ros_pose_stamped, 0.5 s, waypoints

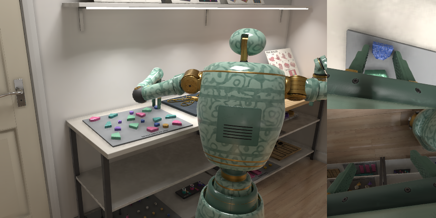R 399 -401 152, 0 0 -100, -87 49 0, 110. L 442 526 29, 0 0 -100, -63 -78 0, 48. Base. Camera -1323 6 638, 91 24 -32, 26 -97 0
right_pose: {position: {x: 0.3990, y: -0.4010, z: 0.1523}, orientation: {x: -0.505, y: 0.863, z: 0.000, w: 0.002}}
right_gripper: {position: 0.1100}
left_pose: {position: {x: 0.4422, y: 0.5260, z: 0.0290}, orientation: {x: -0.942, y: 0.334, z: 0.000, w: 0.001}}
left_gripper: {position: 0.0484}
base: {forward: 0.0000, left: 0.0000, turn_left: 0.000}

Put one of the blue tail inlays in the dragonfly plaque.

right_pose: {position: {x: 0.3989, y: -0.4010, z: 0.1523}, orientation: {x: -0.505, y: 0.863, z: 0.000, w: 0.002}}
left_pose: {position: {x: 0.4430, y: 0.5249, z: 0.0429}, orientation: {x: -0.944, y: 0.330, z: 0.001, w: 0.001}}
left_gripper: {position: 0.0336}
